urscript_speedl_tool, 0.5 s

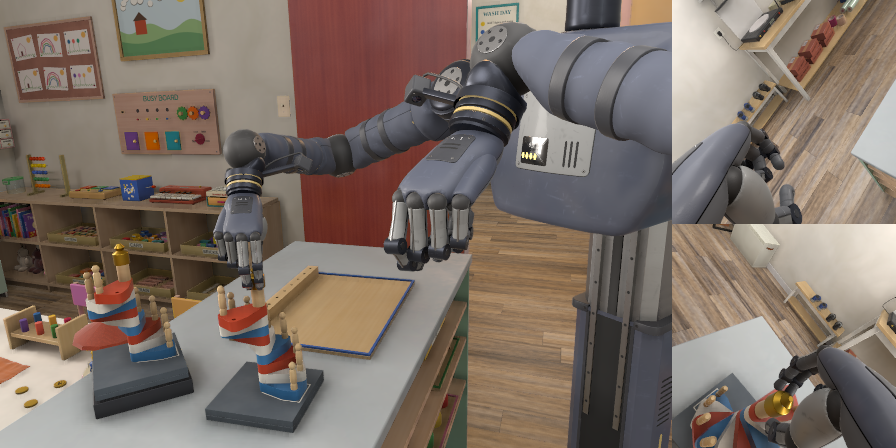R -149 308 826, 0 100 1, 1 1 -100, 31, tips 15 24 124, 24 70 125, 7 70 125, -10 40 64, -22 39 58. L 83 187 495, 0 100 0, 74 0 67, 9, tips 18 -30 106, 18 -64 107, 7 -44 74, -10 -40 66, -22 -39 59. Base. Camera 541, -1 26 96, 100 5 0

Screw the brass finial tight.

speedl(in_tool([-0.001, 0.001, 0.000, 0.00, -0.01, -0.89]), a=5) # right
rq_move(206) # right
set_thumb([0.001, 0.008, 0.000]) # right
set_index([0.000, -0.017, 0.000]) # right
set_middle([0.000, -0.015, 0.000]) # right
set_ring([0.000, 0.000, 0.003]) # right
set_little([0.000, 0.000, 0.000]) # right
speedl(in_tool([0.000, 0.000, 0.000, 0.00, 0.00, 0.00]), a=5) # left
rq_move(230) # left
set_thumb([0.000, 0.000, 0.000]) # left
set_index([0.000, 0.000, 0.000]) # left
set_middle([0.000, 0.000, 0.000]) # left
set_ring([0.000, 0.000, 0.000]) # left
set_little([0.000, 0.000, 0.000]) # left
set_base([0.000, 0.000, 0.000])
